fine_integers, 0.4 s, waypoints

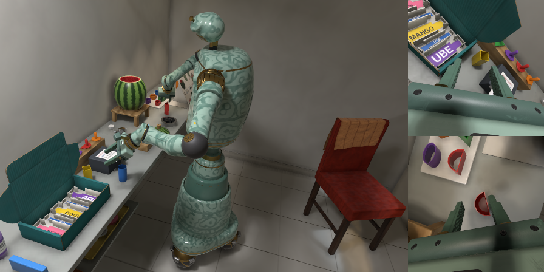R 333 -487 108, 14 -51 -85, -97 -25 -1, 48. L 466 356 180, 78 4 -62, 29 -91 30, 55. Base. Camera 97 1326 888, -3 -87 -50, -100 -2 10
33291,-48679,10757,21626,-16854,6230,4753,46570,35643,18016,26399,5958,12856,5500,0,0,0

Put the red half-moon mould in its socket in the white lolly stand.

32222,-47445,10600,22019,-16514,6224,4753,46590,35653,18001,26402,5958,12850,5500,2,-2,0
